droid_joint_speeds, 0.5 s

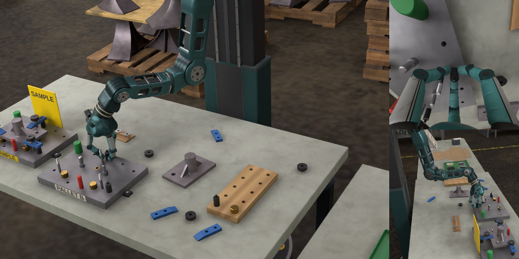R joints 22 4 98 -19 -66 -151, 425 -173 45, 0 0 -100, -66 75 0, 19, tips 0 -17 151, 15 9 151, -16 9 152. Torso joints 811. Base. Camera 1520 1020 1080, -68 -51 -52, -56 82 -8

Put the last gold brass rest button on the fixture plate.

[0.00, 0.00, 0.00, 0.00, 0.00, 0.00, 0.76, 0.000, -0.014, 0.002, 0.012, 0.008, 0.001, -0.012, 0.007, 0.001, 0.000, 0.000, 0.000, 0.000]
